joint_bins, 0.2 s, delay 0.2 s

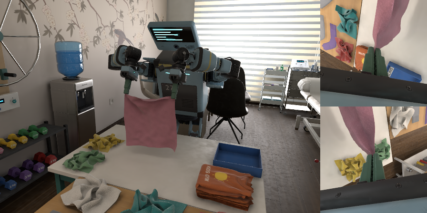R joints 126 24 -85 77 80 -87 -36, 640 -127 1153, 43 2 -90, 90 -1 43, 2. L joints 126 24 -86 77 80 -87 -36, 641 130 1153, 44 0 -90, -90 -1 -44, 2. Torso joints 450. Base. Camera 1672 447 1420, -90 -34 -28, -36 93 2

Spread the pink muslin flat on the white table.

128 128 128 128 128 128 128 0 128 128 128 128 128 128 128 0 128 128 128 128
